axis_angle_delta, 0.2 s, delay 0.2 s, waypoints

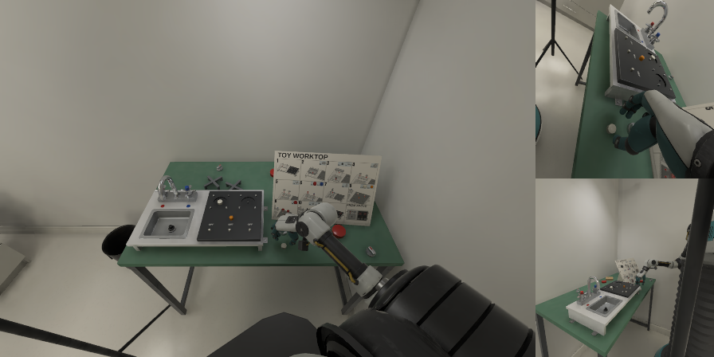R 381 -302 858, 1 0 -100, 84 54 0, 41, tips 15 19 124, 24 75 126, 6 75 125, -10 40 66, -21 39 60. Base. Head -30 44. Camera 61 -46 1569, 62 -36 -70, -50 -87 0

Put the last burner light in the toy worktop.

position: 0.1 0.1 -3.9; rotation: 0.48 0.87 -0.11 0.4; gripper: 3.2; thumb: -0.1 0.3 0.0; index: 0.0 -0.5 0.0; middle: 0.0 -0.4 0.0; little: 0.1 0.0 0.0
base: 0.0 0.0 0.0
head: 0.1 0.0
